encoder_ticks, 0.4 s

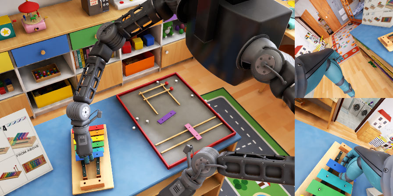R joints 54 28 -86 67 83 -42 -37, 545 -108 65, -6 -15 -99, 35 92 -16, 22, tips 14 27 124, 24 64 125, 6 64 125, -10 43 56. L joints 33 83 -62 130 30 -52 67, 429 319 239, 0 0 -100, -100 0 0, 96, tips 15 12 123, 21 -106 124, 4 -106 125, -13 -107 122. Torso joints 509. Camera 716 664 1171, -36 -61 -71, -86 50 1
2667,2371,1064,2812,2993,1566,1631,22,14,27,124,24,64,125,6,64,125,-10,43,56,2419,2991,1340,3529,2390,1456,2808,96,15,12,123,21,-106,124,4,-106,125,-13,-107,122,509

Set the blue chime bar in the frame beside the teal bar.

2661,2363,1064,2799,2987,1575,1630,7,16,39,121,23,57,124,6,60,124,-10,43,56,2419,2991,1340,3529,2390,1456,2808,96,15,12,123,21,-106,124,4,-106,125,-13,-107,122,509
